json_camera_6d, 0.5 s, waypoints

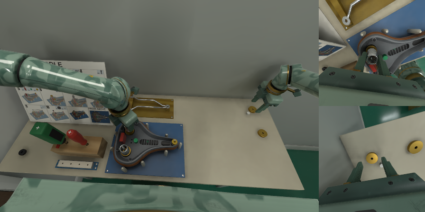R 492 -3 700, -2 55 83, -7 83 -55, 55. L -127 79 559, 0 56 83, 73 56 -39, 31. Base. Camera 615, 0 -56 -83
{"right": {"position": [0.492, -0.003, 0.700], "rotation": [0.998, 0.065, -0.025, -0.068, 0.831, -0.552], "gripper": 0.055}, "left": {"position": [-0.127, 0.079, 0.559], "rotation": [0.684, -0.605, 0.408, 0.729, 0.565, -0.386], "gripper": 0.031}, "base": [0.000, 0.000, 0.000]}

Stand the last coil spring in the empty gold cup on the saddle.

{"right": {"position": [0.492, -0.003, 0.700], "rotation": [0.998, 0.065, -0.025, -0.068, 0.831, -0.552], "gripper": 0.055}, "left": {"position": [-0.128, 0.081, 0.564], "rotation": [0.683, -0.569, 0.458, 0.730, 0.562, -0.389], "gripper": 0.023}, "base": [0.000, 0.000, 0.000]}
